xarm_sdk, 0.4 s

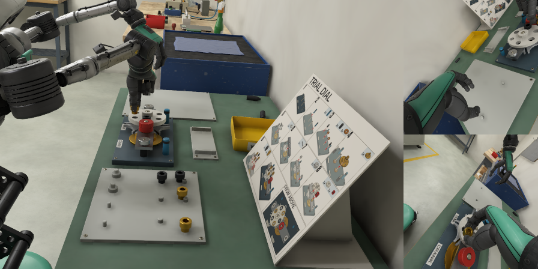R 512 48 101, -2 -1 -100, 1 100 -1, 16, tips 15 30 124, 23 60 126, 6 61 125, -10 43 56, -22 41 51. L 543 385 137, 1 0 -100, -89 45 0, 45, tips 15 -16 124, 24 -76 125, 6 -76 125, -10 -41 66, -21 -39 60. Base. Camera 576 -1062 505, 11 91 -40, 99 -8 9
right.set_servo_cartesian([512.0, 47.8, 101.0, -179.7, -0.9, 179.4])
right.set_gripper_position(138)
right.move_thumb(14.5, 30.2, 124.1)
right.move_index(23.2, 60.5, 125.5)
right.move_middle(6.1, 61.0, 125.3)
right.move_ring(-10.0, 43.1, 55.9)
right.move_little(-21.7, 41.5, 51.2)
left.set_servo_cartesian([543.4, 385.2, 137.0, -179.8, 0.4, -116.5])
left.set_gripper_position(399)
left.move_thumb(14.6, -16.4, 124.4)
left.move_index(24.0, -76.5, 125.2)
left.move_middle(6.0, -76.4, 125.1)
left.move_ring(-9.6, -40.7, 66.1)
left.move_little(-21.4, -39.1, 59.7)
base.move(0.0, 0.0, 0.0)

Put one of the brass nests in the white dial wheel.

right.set_servo_cartesian([511.7, 64.1, 87.5, -179.9, -0.7, 180.7])
right.set_gripper_position(8)
right.move_thumb(16.7, 52.6, 116.1)
right.move_index(21.2, 48.2, 121.3)
right.move_middle(5.7, 50.1, 120.5)
right.move_ring(-10.1, 43.4, 55.7)
right.move_little(-21.0, 40.6, 51.9)
left.set_servo_cartesian([543.4, 384.8, 136.9, -179.8, 0.4, -116.5])
left.set_gripper_position(401)
left.move_thumb(14.7, -16.5, 124.4)
left.move_index(23.9, -76.5, 125.2)
left.move_middle(5.9, -77.1, 125.1)
left.move_ring(-9.6, -40.7, 66.3)
left.move_little(-21.2, -39.1, 59.7)
base.move(0.1, 0.0, 0.0)
